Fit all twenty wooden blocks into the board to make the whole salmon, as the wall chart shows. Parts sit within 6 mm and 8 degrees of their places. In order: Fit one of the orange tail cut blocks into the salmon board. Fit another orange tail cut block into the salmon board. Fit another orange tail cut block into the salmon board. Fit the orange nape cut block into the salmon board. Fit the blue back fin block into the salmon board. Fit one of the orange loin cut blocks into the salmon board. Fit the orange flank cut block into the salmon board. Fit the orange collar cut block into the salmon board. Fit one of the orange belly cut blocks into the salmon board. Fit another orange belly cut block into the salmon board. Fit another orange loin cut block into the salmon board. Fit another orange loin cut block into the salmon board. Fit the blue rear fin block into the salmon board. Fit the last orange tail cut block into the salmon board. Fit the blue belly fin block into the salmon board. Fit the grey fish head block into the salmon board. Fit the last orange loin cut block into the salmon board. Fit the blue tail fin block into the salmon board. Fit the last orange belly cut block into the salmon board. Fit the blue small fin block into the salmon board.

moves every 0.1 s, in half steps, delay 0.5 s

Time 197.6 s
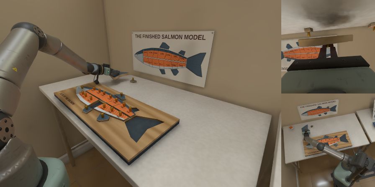C525 R454573500570529565432500573012e396508386

R443500567502482500500
R445500567502484500500
R445500567500480500500
R447500565500466500500
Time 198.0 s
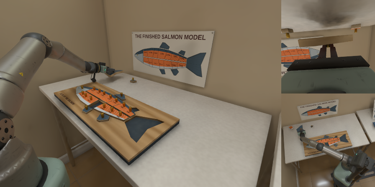C525 R443573514562529572424500565012e398516390

R449498562502452500500
R459498549502448500500
R473502535500454500500
R485512518500468500500
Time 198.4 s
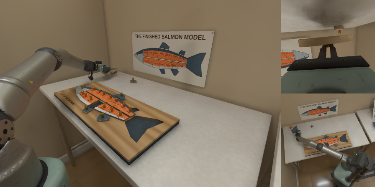C525 R430574529553529580417500555012e402530394

R495524507502484500500
R496526501502492498500
R500520500500494500500
R502510500
